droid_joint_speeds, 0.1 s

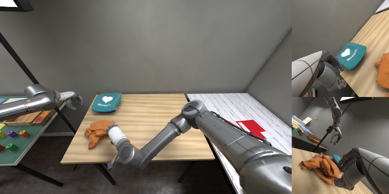R joints 69 15 -111 110 -21 -78 113, 472 190 103, 46 33 -83, 67 49 56, 33, tips 15 26 134, 25 76 135, 7 76 135, -12 76 131. L joints 46 83 -62 104 69 -32 20, 662 451 163, 9 0 -100, -92 38 -8, 28, tips 15 -29 135, 25 -73 136, 7 -73 136, -12 -73 131. Torso joints 748. Base. Camera 140 1 676, 76 -2 -65, -3 -100 0

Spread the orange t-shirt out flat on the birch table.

[-0.14, -0.23, -0.02, -0.43, -0.30, 0.11, 0.12, 0.68, 0.000, 0.000, 0.000, 0.000, 0.000, 0.000, 0.000, 0.000, 0.000, 0.000, 0.000, 0.000, 0.00, 0.00, 0.00, 0.00, 0.00, 0.00, 0.00, 0.73, 0.000, 0.000, 0.000, 0.000, 0.000, 0.000, 0.000, 0.000, 0.000, 0.000, 0.000, 0.000, 0.000, 0.000, 0.000, 0.00]
